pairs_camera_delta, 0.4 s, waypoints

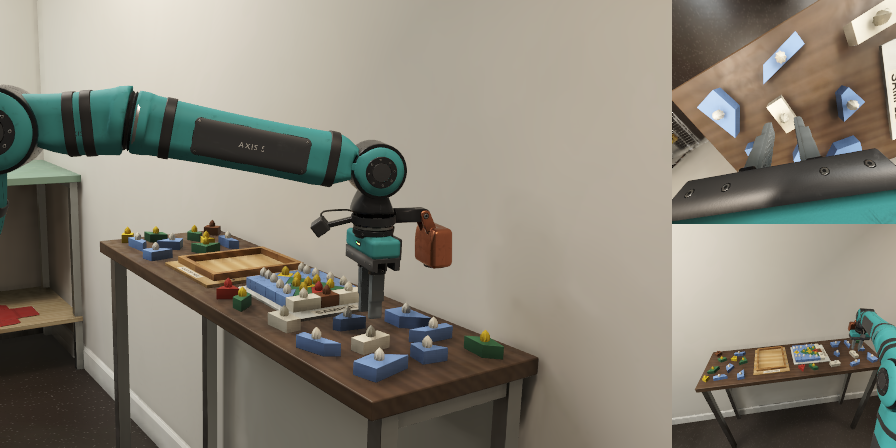R 54 133 1246, -3 98 20, -36 -19 91, 28. Camera 437, 3 -98 -19

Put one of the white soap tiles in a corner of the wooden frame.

position x=+2 y=+34 z=+8 rotation rx=-0.2 ry=+0.0 rz=-0.2
